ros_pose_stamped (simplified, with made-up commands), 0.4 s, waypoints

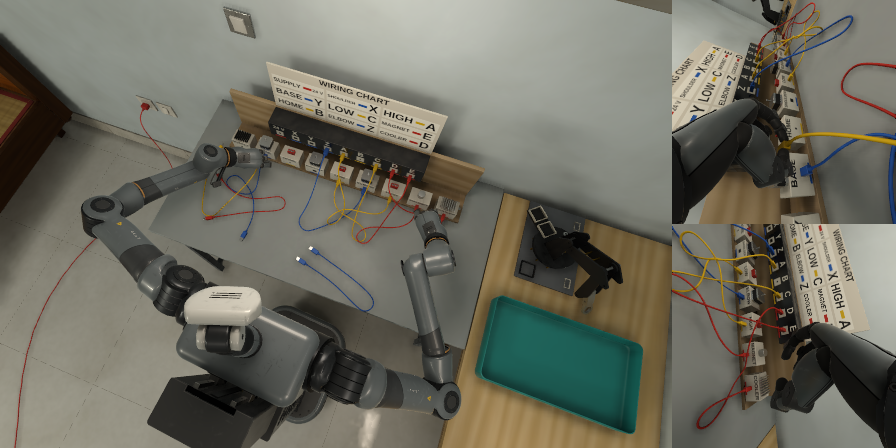R 569 -297 1005, 48 -26 -84, 65 74 14, 16, tips 18 23 107, 26 69 109, 6 44 75, -13 40 67. L 598 330 900, 53 5 -85, -32 94 -14, 1, tips 17 -33 107, 25 -56 109, 6 -44 64, -13 -42 57. Base. Camera 95 -193 2108, 31 14 -94, 41 -91 0
right_pose: {position: {x: 0.5691, y: -0.2967, z: 1.0045}, orientation: {x: 0.358, y: 0.891, z: -0.032, w: 0.280}}
right_gripper: {position: 0.0163}
right_thumb: {thumb_x: 0.0176, thumb_y: 0.0234, thumb_z: 0.1071}
right_index: {index_x: 0.0260, index_y: 0.0690, index_z: 0.1087}
right_middle: {middle_x: 0.0056, middle_y: 0.0435, middle_z: 0.0751}
right_ring: {ring_x: -0.0131, ring_y: 0.0399, ring_z: 0.0666}
left_pose: {position: {x: 0.5983, y: 0.3304, z: 0.8996}, orientation: {x: -0.176, y: 0.944, z: -0.023, w: 0.277}}
left_gripper: {position: 0.0008}
left_thumb: {thumb_x: 0.0167, thumb_y: -0.0327, thumb_z: 0.1074}
left_index: {index_x: 0.0247, index_y: -0.0557, index_z: 0.1092}
left_middle: {middle_x: 0.0056, middle_y: -0.0442, middle_z: 0.0639}
left_ring: {ring_x: -0.0134, ring_y: -0.0418, ring_z: 0.0573}
base: {forward: 0.0000, left: 0.0000, turn_left: 0.000}

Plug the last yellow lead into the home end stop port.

right_pose: {position: {x: 0.5693, y: -0.2965, z: 1.0049}, orientation: {x: 0.357, y: 0.890, z: -0.031, w: 0.280}}
right_thumb: {thumb_x: 0.0177, thumb_y: 0.0226, thumb_z: 0.1076}
right_index: {index_x: 0.0258, index_y: 0.0690, index_z: 0.1086}
right_middle: {middle_x: 0.0056, middle_y: 0.0435, middle_z: 0.0752}
right_ring: {ring_x: -0.0133, ring_y: 0.0403, ring_z: 0.0660}
left_pose: {position: {x: 0.5984, y: 0.2545, z: 0.8740}, orientation: {x: -0.212, y: 0.935, z: -0.013, w: 0.284}}
left_gripper: {position: 0.0001}
left_thumb: {thumb_x: 0.0185, thumb_y: -0.0395, thumb_z: 0.1044}
left_index: {index_x: 0.0237, index_y: -0.0466, index_z: 0.1042}
left_middle: {middle_x: 0.0056, middle_y: -0.0449, middle_z: 0.0631}
left_ring: {ring_x: -0.0134, ring_y: -0.0425, ring_z: 0.0566}
